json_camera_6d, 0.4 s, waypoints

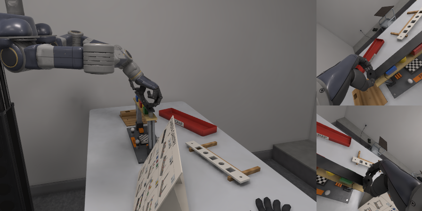R -37 -9 1124, 2 96 28, 99 -5 12, 27, tips 16 26 124, 24 67 125, 6 69 125, -9 40 61, -21 40 56. L -124 -105 1449, 2 95 30, -99 6 -12, 27, tips 14 -28 124, 24 -70 125, 6 -69 125, -10 -40 61, -21 -40 55. Base. Camera 1340, -2 -96 -29
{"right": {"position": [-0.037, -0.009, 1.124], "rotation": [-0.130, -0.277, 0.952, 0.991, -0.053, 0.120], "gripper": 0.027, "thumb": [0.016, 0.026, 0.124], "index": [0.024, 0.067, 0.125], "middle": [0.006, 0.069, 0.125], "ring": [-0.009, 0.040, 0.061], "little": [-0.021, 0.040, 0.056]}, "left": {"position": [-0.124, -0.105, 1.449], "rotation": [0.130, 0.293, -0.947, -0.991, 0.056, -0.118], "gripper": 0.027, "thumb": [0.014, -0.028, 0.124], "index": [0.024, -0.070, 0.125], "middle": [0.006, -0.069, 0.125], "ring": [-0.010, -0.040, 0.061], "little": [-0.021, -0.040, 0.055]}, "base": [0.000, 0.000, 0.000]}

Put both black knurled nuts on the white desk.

{"right": {"position": [-0.037, -0.009, 1.124], "rotation": [-0.697, -0.190, 0.691, 0.717, -0.205, 0.667], "gripper": 0.012, "thumb": [0.015, 0.042, 0.120], "index": [0.023, 0.060, 0.123], "middle": [0.006, 0.060, 0.122], "ring": [-0.010, 0.041, 0.058], "little": [-0.021, 0.041, 0.053]}, "left": {"position": [-0.123, -0.106, 1.448], "rotation": [0.708, 0.199, -0.677, -0.706, 0.215, -0.675], "gripper": 0.012, "thumb": [0.018, -0.043, 0.120], "index": [0.023, -0.061, 0.123], "middle": [0.006, -0.060, 0.123], "ring": [-0.010, -0.040, 0.058], "little": [-0.021, -0.040, 0.052]}, "base": [0.000, 0.000, 0.000]}
